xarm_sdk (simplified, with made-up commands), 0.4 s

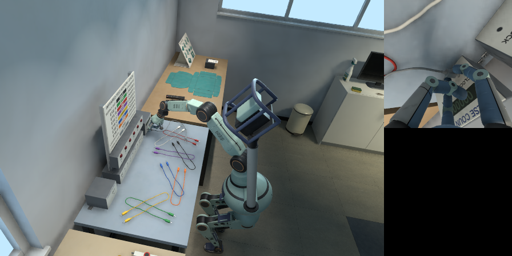R 631 -273 41, 43 2 -90, 90 5 43, 27, tips 0 26 108, 17 9 147, -17 9 147. Base. Camera 212 1174 1236, 6 -79 -61, -98 -16 10
arm.set_servo_cartesian([631.4, -272.8, 40.8, 154.7, 0.2, 93.3])
arm.set_gripper_position(164)
arm.move_thumb(0.0, 26.4, 107.5)
arm.move_index(17.0, 9.4, 146.5)
arm.move_middle(-17.0, 9.1, 146.7)
base.move(0.0, 0.0, 0.0)

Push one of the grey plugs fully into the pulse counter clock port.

arm.set_servo_cartesian([610.2, -271.1, 49.8, 154.4, 0.0, 89.4])
arm.set_gripper_position(162)
arm.move_thumb(0.0, 26.4, 107.1)
arm.move_index(17.4, 9.0, 146.8)
arm.move_middle(-17.2, 8.9, 145.9)
